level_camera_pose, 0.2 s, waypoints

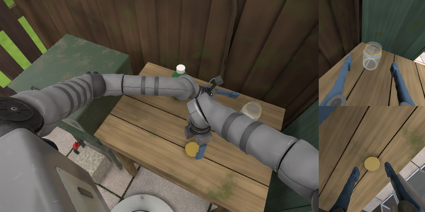R 99 714 278, 0 100 0, 30 0 -95, 83. L 283 697 422, 89 44 -14, -16 0 -99, 124. Camera 781, -4 84 54, 100 5 0
R525678320500600500530500405083 L571674355589544486484500401124

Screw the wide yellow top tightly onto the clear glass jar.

R525679320500600500531500405083 L572676355589544486484500401124
